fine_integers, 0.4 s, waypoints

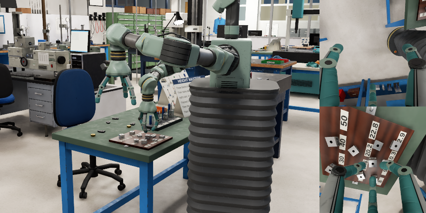R 429 -28 60, 0 0 -100, -84 55 0, 39, tips 0 -27 147, 24 14 147, -24 14 147. L 424 420 304, 0 0 -100, 0 -100 0, 142, tips 0 82 147, 71 -41 147, -71 -41 147. Base. Camera -39 1744 582, 22 -95 -22, -97 -22 1
42894,-2848,5978,-14923,27613,-51,3906,0,-2740,14651,2400,1355,14662,-2393,1379,14661,42431,41984,30360,31413,11,-27,14210,0,8201,14657,7109,-4105,14653,-7109,-4105,14653,0,0,0

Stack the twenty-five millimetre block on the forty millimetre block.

42735,-3468,3950,-14922,27615,-55,3896,0,-2750,14650,2414,1353,14656,-2366,1362,14653,42435,41991,30358,31422,11,-9,14210,0,8202,14656,7110,-4105,14652,-7109,-4106,14652,45,39,8
